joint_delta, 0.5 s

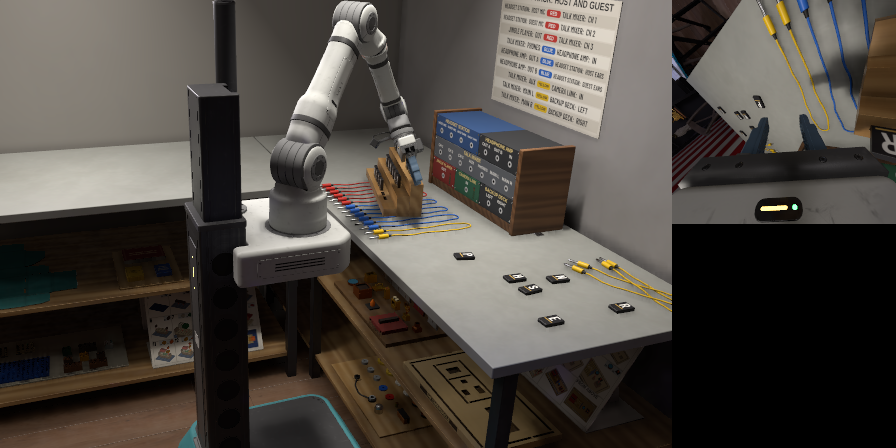R joints -36 33 109 -37 61 83, 490 169 153, 11 -59 -80, 40 77 -51, 44. Torso joints 519. Base. Camera -491 -1542 796, 36 85 -38, 92 -38 3

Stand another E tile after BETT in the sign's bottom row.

R716533459592546200500
